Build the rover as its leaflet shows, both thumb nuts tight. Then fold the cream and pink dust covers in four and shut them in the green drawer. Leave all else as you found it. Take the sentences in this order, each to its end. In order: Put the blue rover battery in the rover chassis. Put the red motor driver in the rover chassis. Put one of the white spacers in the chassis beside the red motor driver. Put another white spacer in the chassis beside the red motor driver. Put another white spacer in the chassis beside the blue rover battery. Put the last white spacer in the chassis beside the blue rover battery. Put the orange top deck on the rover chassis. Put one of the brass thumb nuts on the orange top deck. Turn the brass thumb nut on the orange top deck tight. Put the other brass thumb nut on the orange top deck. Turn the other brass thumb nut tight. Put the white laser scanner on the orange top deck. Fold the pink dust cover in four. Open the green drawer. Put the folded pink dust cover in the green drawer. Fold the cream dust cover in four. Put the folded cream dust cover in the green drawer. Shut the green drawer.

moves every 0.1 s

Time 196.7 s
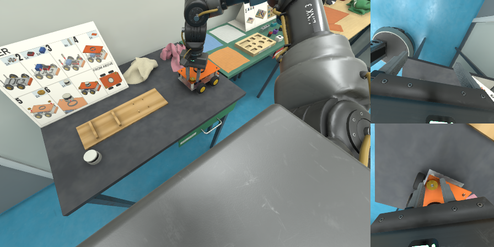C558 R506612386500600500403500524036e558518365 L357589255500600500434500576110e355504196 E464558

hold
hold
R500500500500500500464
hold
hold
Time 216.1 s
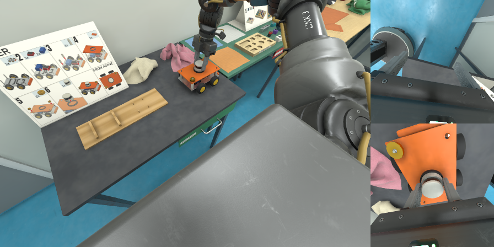C558 R514609407486599490560500420049e561523366 L357589255500600500434500576110e356504196 E464558

R500503500
R500504500e502507501
R500505500e501510502
R501506500e502507501
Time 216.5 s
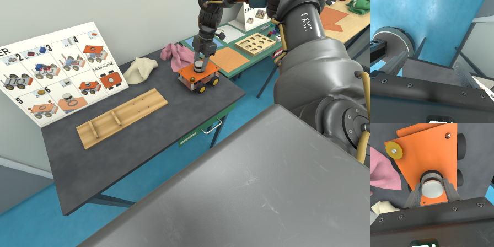C558 R514610407486599490560500420049e561525367 L357589255500600500434500576110e356504196 E464558

R501507500
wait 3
R501506500
R501504500
R501502500
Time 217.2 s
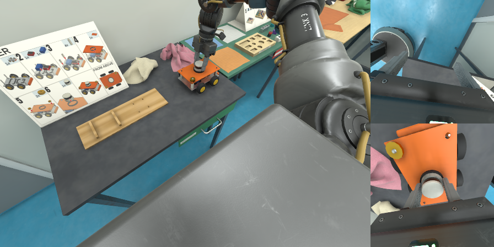C558 R514610407486599490560500420049e561525367 L357589255500600500434500576110e356504196 E464558

R501500500
R501498500
R500497500
hold
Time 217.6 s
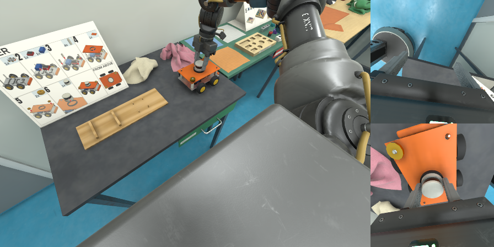C558 R514609407486599490560500420049e561524366 L357589255500600500434500576110e356504195 E464558

hold
R500499499
hold
hold
R500500500
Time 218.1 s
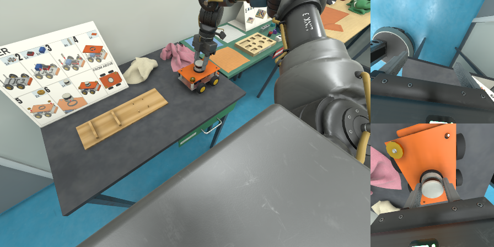C558 R514609406486599490560500420049e561524366 L357589255500600500434500576110e356504196 E464558

R500501500
R500502500
R500502500
hold
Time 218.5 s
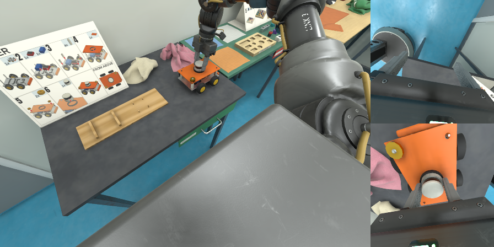C558 R514609406486599490560500420049e561524366 L357589255500600500434500576110e356504196 E464558

hold
R500501500500500500517
hold
hold
hold
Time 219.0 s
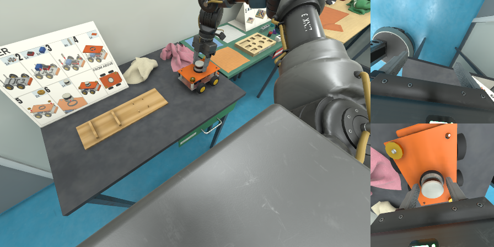C558 R514610407486599490560500420063e561525366 L357589255500600500434500576110e356504196 E464558

hold
hold
R501491500
R502482501
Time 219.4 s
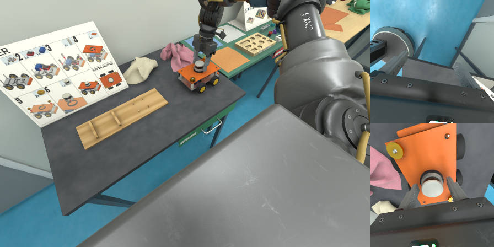C558 R514608407486599490560500420066e561524366 L357589255500600500434500576110e356504196 E464558

R501469503500502500500
R499461505500504500500
R494456509500508500500
R490458511500512500500e480477496
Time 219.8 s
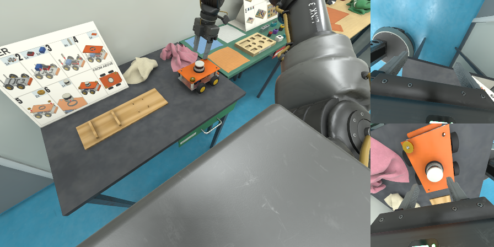C558 R513592409485598491553500415066e559517365 L357589255500600500434500576110e355504196 E464558

R490467510499512500500e480478495
R492478508500509500500e484484496
R496489505
hold
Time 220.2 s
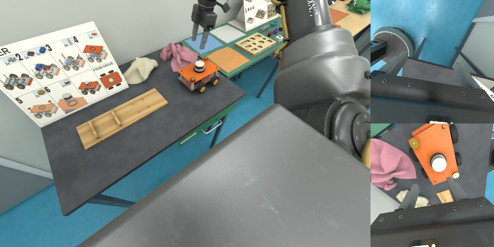C558 R511584412484598493544500410066e553510363 L357589255500600500434500576110e356504196 E464558

R501500500
hold
hold
B504500500
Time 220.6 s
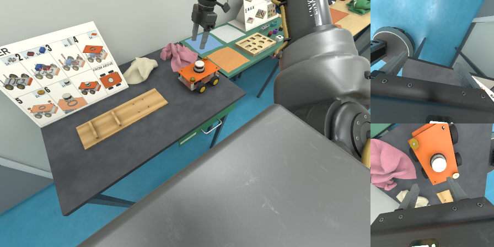C558 R511584412484598493544500410066e553510363 L357589255500600500434500576110e356504196 E464558

B517500500
B532500500
B543500500
B546500500
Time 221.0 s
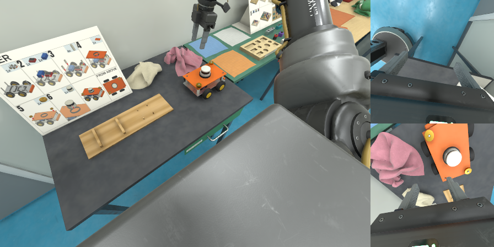C558 R511584412484598493544501410066e554510361 L357589255500600500434500576110e357504193 E464558

L499501501500500500500 B542500500
B529500500
B513500500
hold
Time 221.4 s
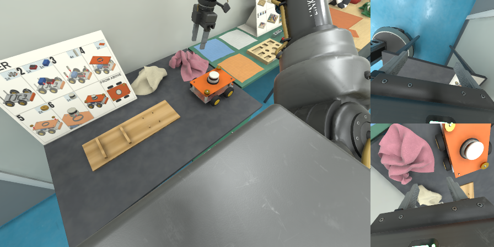C558 R511584412485599492544500410066e553510362 L358589255500600500434500576110e356504195 E464558

hold
hold
hold
R498504502500503499497
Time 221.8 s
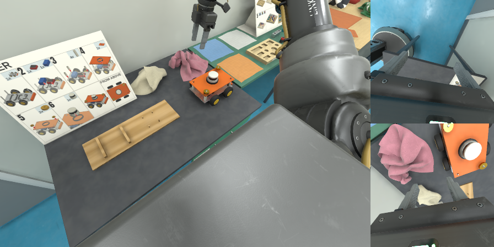C558 R511584412484599493544500410066e553510363 L357589255500600500434500576110e356504195 E464558

R498505500500506499500
R496508499500510498500
R494511500500514498495
R493515501500516497500
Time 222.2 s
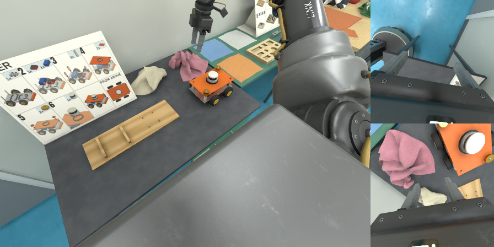C558 R509588412486599495529499404058e552513364 L357589255500600500434500576110e355504196 E464558

R493515501500517497497
R493515500500517497500
R493514500500516497497
R493515500500516497500
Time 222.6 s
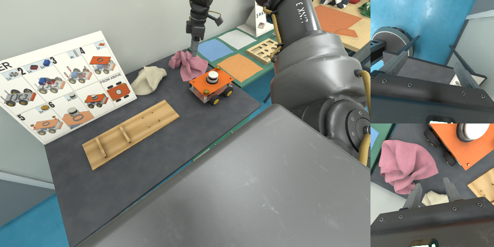C558 R506594413490599498505498400052e550517366 L357589255500600500434500576110e355504195 E464558

R492514501500517497497
R492515500500517497500
R493514500500517497497e490507502
R494515500500516497500e489505501
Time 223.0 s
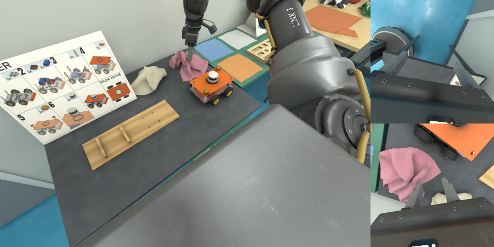C558 R503600413494600500480498402046e546521367 L357589255500600500434500576110e356504195 E464558

R493515500500516497497
R493515500500517497500
R493515500500517498500
R493516500500515498500
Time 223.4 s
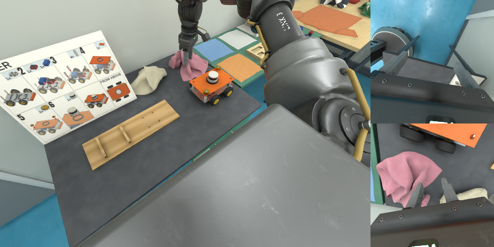C558 R500607413498600500458499409043e541524367 L357589255500600500434500576110e356504195 E464558

R494519499499513498500
R495523499500509498500
R497528499500504499500
R498531499
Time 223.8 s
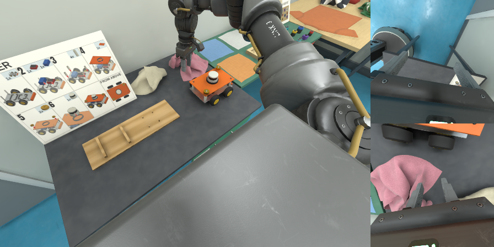C558 R498617412500600500448500415043e537531368 L357589255500600500434500576110e356504195 E464558

R499531499
R499526499
R499519499
R499513499
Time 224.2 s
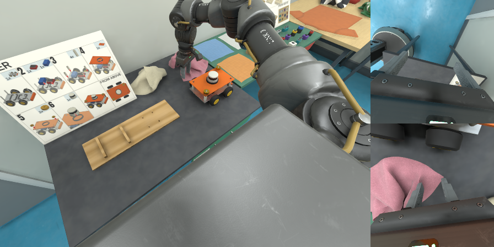C558 R497627412500600500448500414043e536537369 L357589255500600500434500576110e356504195 E464558

R500510500
R500508500
R500508500
R500507500
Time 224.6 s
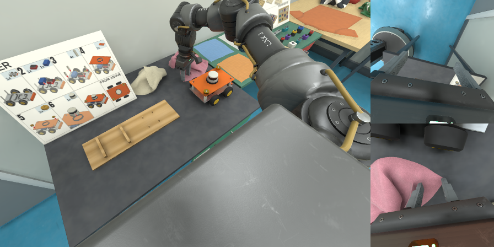C558 R497630412500600500448500414043e536540369 L357589255500600500434500576110e356504195 E464558

R500505500
R500502500500501500497
hold
hold
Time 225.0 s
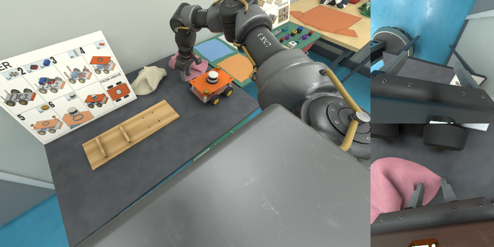C558 R497631412500600500448500415040e535541369 L357589255500600500434500576110e356504196 E464558

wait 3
R501503500
R501503500500500500503
hold
hold
R501504500500500500497
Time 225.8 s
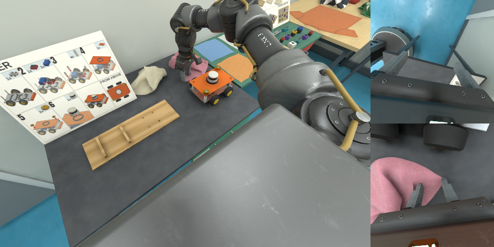C558 R497631412500600500448500415043e536541369 L357589255500600500434500576110e356504196 E464558

hold
hold
R501504500499500499496
hold
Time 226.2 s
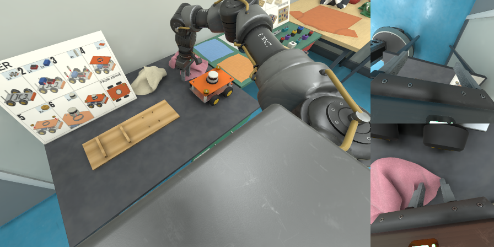C558 R497631412500600500448500415036e535541369 L357589255500600500434500576110e356504196 E464558

hold
R501504500500500500495
hold
hold
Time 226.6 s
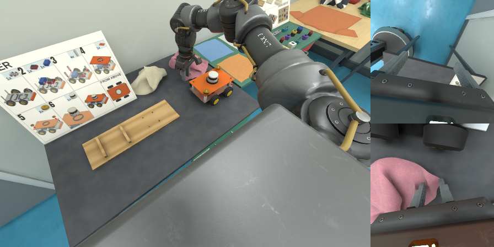C558 R497631412500600500448500415031e535541369 L357589255500600500434500576110e356504196 E464558

hold
R501504500500500500496
hold
hold
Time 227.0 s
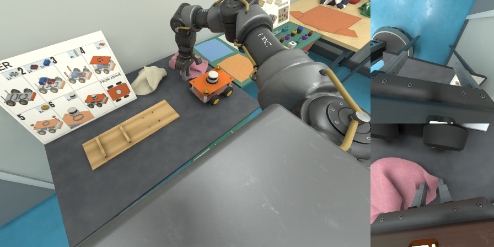C558 R497631412500600500448500415027e536541369 L357589255500600500434500576110e356504196 E464558

hold
R501504500500500499495
hold
hold
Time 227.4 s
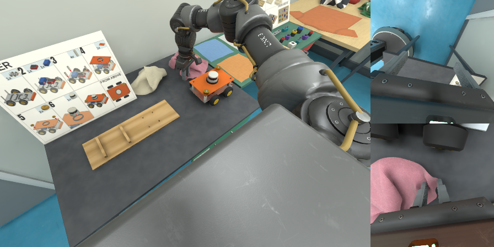C558 R497631412500600500448500415022e536541369 L357589255500600500434500576110e356504196 E464558

hold
R501504500499500500496
hold
hold
hold
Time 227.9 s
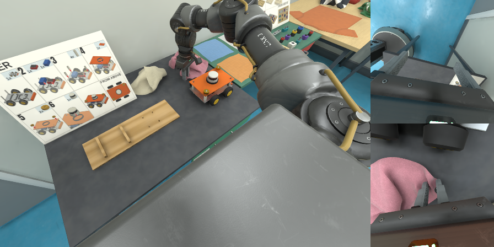C558 R497631412500600500448500415019e535541369 L357589255500600500434500576110e356504196 E464558

R501504500500500500495
hold
hold
hold
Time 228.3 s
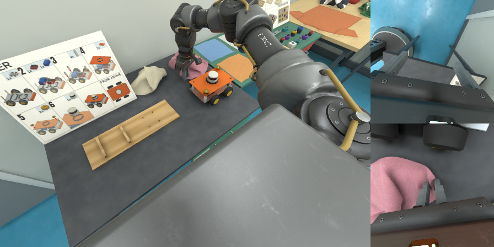C558 R497631412500600500448500415014e536541369 L357589255500600500434500576110e356504196 E464558

R501504500500500499493
R501504500500500499493
R501504500500500500495
hold
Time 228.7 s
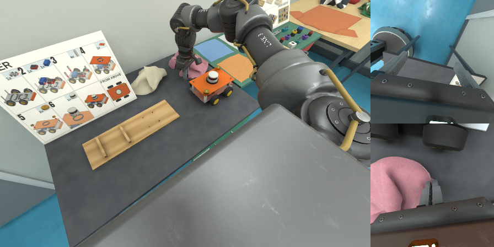C558 R497631412500600501448500415004e536541369 L357589255500600500434500576110e356504196 E464558

hold
hold
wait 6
R501501500
R501497500
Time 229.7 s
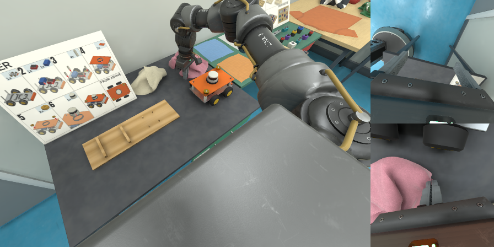C558 R497631412500600501448500415002e536541369 L357589255500600500434500576110e356504196 E464558

R501490500
R500483500e500485499
R500479499e500485499
R500478499e500487499
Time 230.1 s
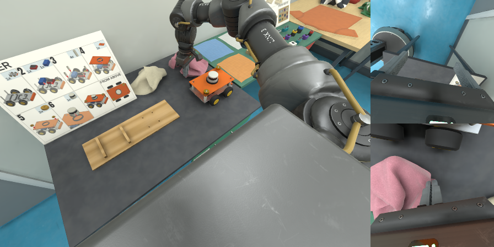C558 R497625412500600500448500415002e537536369 L357589255500600500434500576110e356504195 E464558

R500480500e501489499
R500482501e498487498
R500486500e498491499
R500490499
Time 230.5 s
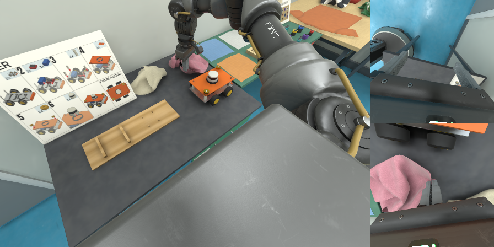C558 R497617412500600500448500415002e537531368 L357588255500600500434500576110e356504195 E464558

R500495500
hold
R500500500
hold
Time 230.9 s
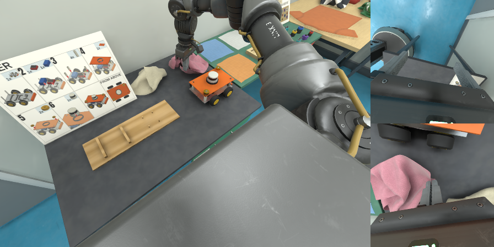C558 R497617412500600500448500415002e537531368 L357589255500600500434500576110e356504195 E464558

hold
R500492501500498501500
R499483501501497503500
R498471502503495507500
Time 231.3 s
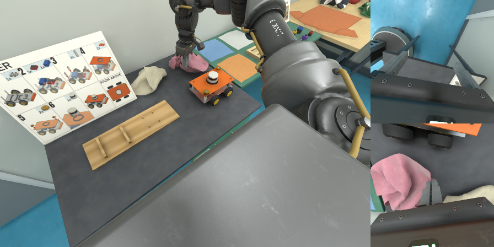C558 R497612412497600501450500413002e539529368 L357589255500600500434500576110e356504195 E464558

R498461502504493509500
R498455503504491510500
R497454503504491510500
R496455503504491510500e523478493
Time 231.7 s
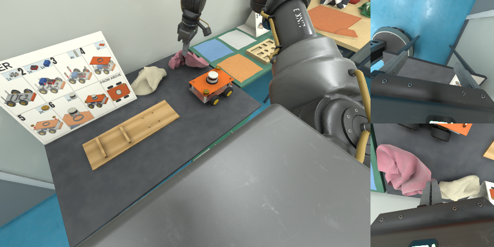C558 R496596414484599506460499408002e550521367 L357589255500600500434500576110e355504196 E464558

R496453503504491511500
R496454502504491511500
R497456502504492510500
R498466502503494507500
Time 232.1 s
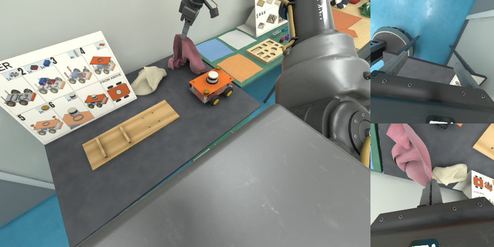C558 R494575415467594509473500404002e558514364 L357589255500600500434500576110e355504196 E464558

R498477502502496505500
R498488501
R500496500500499501500
hold
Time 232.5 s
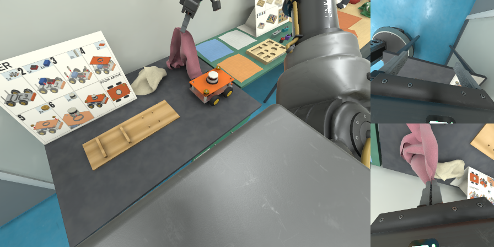C558 R494571415464593509476500403002e560512363 L357589255500600500434500576110e356504195 E464558

hold
hold
R500499500 L500499500
R500496500e500494499 L500496500e500496500
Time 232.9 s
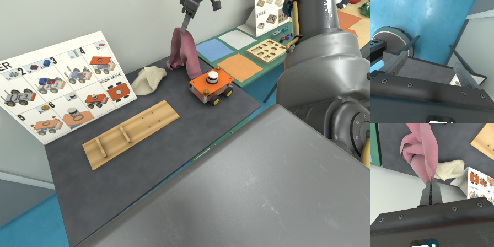C558 R494571415464593509475500403002e560512363 L357589255500600500434500576110e356504195 E464558

R500491500e500490499 L500492500e500492500
R500487499e500486500 L500487499e500487500
R500484499e500484500 L500483499e500484500
R500480500e500480500 L500479500e500480500
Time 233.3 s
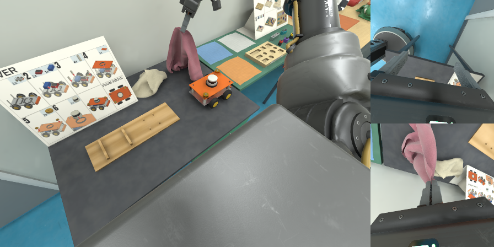C558 R494571415464593509475500403002e560512363 L357588255500600500434500576110e356505195 E464558

R500476500e499477500 L500476500e500478500
R500472500e499474499 L500473500e501475500
R500473499e499475499 L501474500e501475500
R500476499e500478500 L501477500e500477500
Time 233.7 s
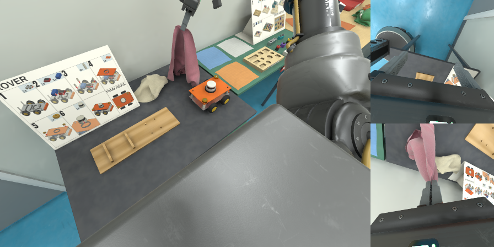C558 R494569415464593509475500403002e560511362 L357587255500600500434500576110e356504195 E464558

R500477500e500478500 L500478500e500478500
R500477501e500477500 L500477500e500477500
R500477500e500477500 L500477500e500477500
R500477500e500477500 L500477499e500477500
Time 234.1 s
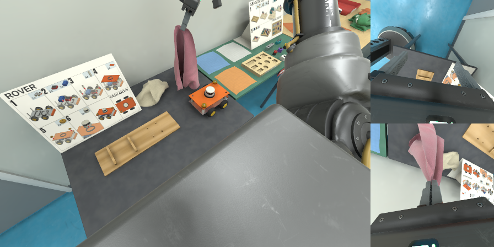C558 R494569415464593509476500403002e560511362 L357587255500600500434500576110e356504195 E464558

R500477500e500477500 L500477499e500477500
R500476500e500477500 L500476500e500477500
R500478500e501478500 L500478500e500478500
R500478500e501478500 L500478500e500478500
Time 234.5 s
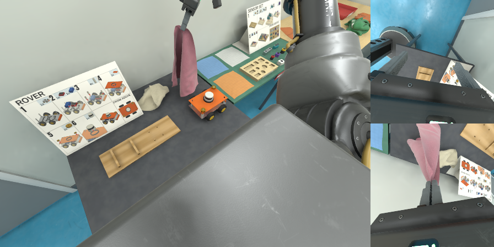C558 R494569415464593509475500403002e559511362 L357587255500600500434500576110e356504195 E464558

R500478499e501478500 L500479500e500478500
R500477499e500477500 L500477500e500477500
R500477500e500477500 L500477499e500477500
R500476500e500476500 L501476500e500476500
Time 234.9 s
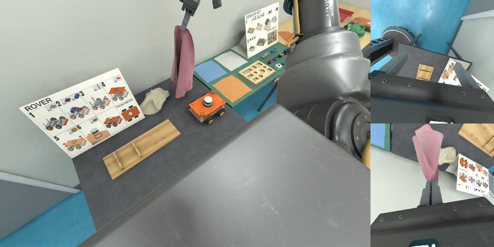C558 R494569415464593509475500403002e560510362 L357587255500600500434500576110e356503195 E464558

R500476500e500477500 L501477500e500477500
R500477500e500478500 L500477500e500478500
R500478500e500478500 L500478500e500478500
R500479500e501478500 L500479500e500478500
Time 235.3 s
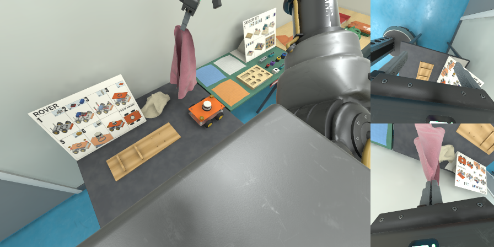C558 R494569415464593509475500403002e559510362 L357587255500600500434500576110e356503195 E464558

R500478500e501478500 L500478500e500478500
R500476500e500477500 L500476500e500477500
R500476499e500477500 L500476500e500477500
R500478499e501477500 L500478499e500477500
